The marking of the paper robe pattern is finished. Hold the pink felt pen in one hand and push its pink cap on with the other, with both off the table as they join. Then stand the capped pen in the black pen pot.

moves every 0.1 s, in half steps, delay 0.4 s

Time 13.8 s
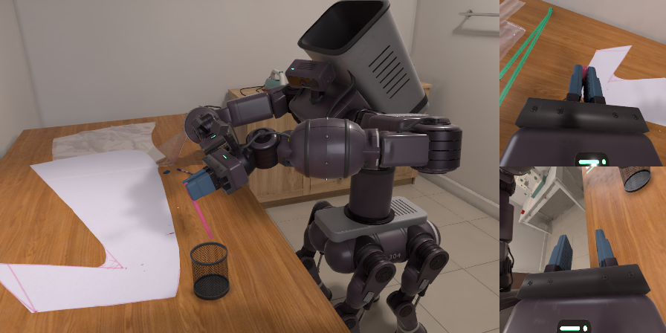C522 R483607508543531415415547474041e453611632 L467590430416532457454500589008e591574443

L500568500
L500580500
L500584503
L500582503
L499570501
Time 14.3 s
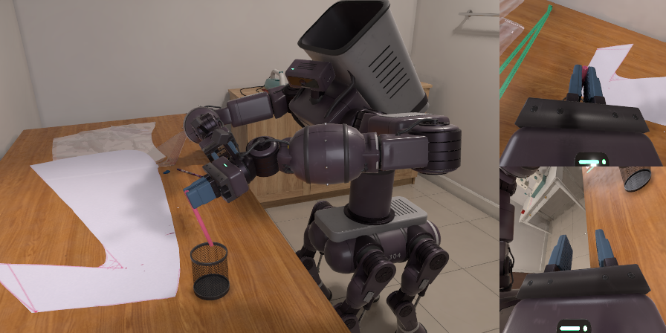C522 R483607508543531415415547474041e453611632 L467596430416532457455500589008e591574443

L500554500
L500534500
L500520500
hold
hold
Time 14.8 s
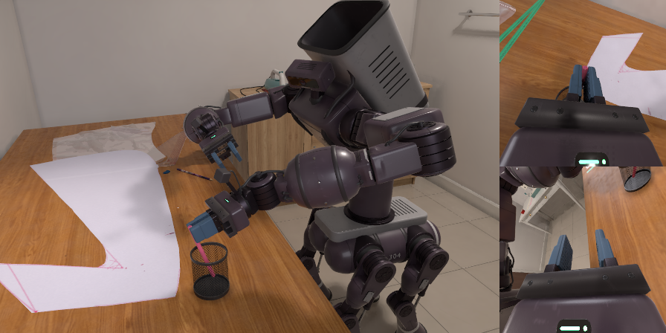C522 R483607508543531415415547474041e453611632 L467615430416532457455500589008e587575442

L500500500
hold
L500500500500500500516
hold
hold
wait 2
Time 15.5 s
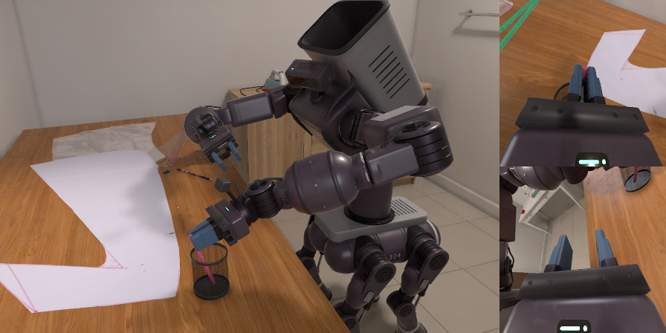C522 R483607508543531415415547474041e453611632 L467620430416532457455500589008e586574443

hold
L503500500500500500516
L514494506
L525486512
L539476519
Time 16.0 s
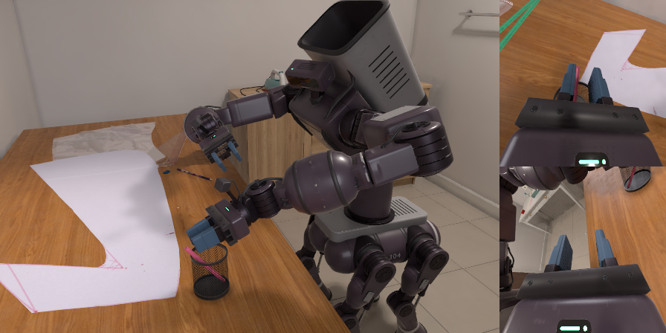C522 R483607508543531415415547474041e453611632 L467620430416532457455500589024e586574443

L549470526e555508504
L557464529
L557458529
L551458526
L543464520
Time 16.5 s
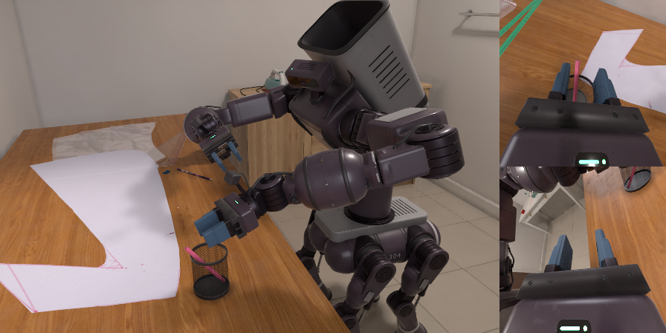C522 R483607508543531415415547474041e453611632 L472618432416532457455500589040e592576442

L529474514
L519484509
L510492505
hold
hold
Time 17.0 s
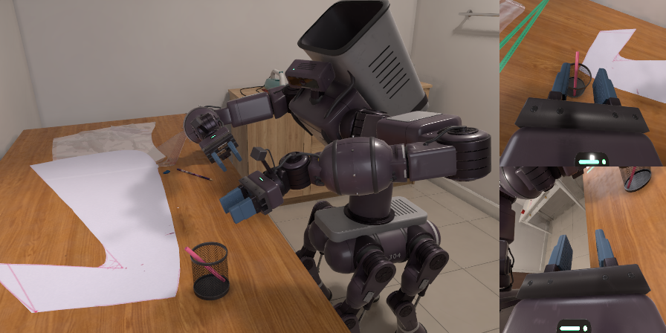C522 R483607508543531415415547474041e453611632 L486607440416532457455500589040e608578444

hold
hold
hold
hold
hold
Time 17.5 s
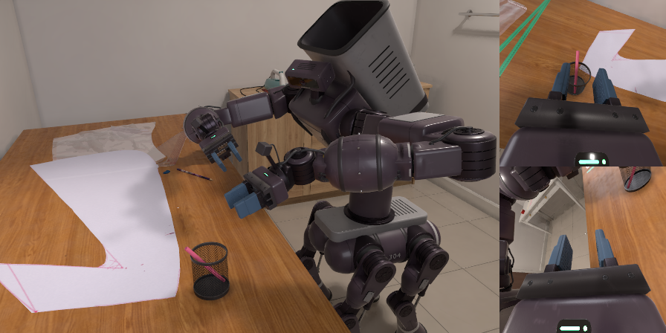C522 R483607508543531415415547474041e453611632 L488605441416532457455500589040e611579445

hold
hold
hold
hold
hold
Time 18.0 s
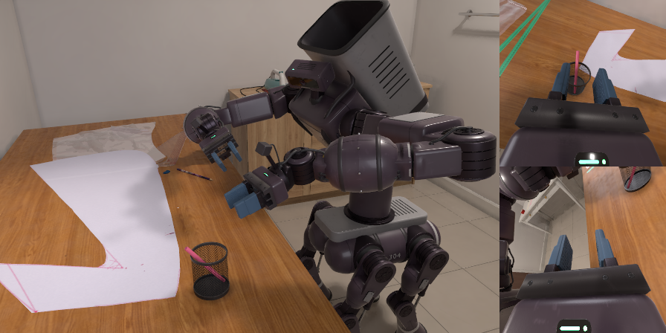C522 R483607508543531415415547474041e453611632 L488605441416532457455500589040e611579445

done
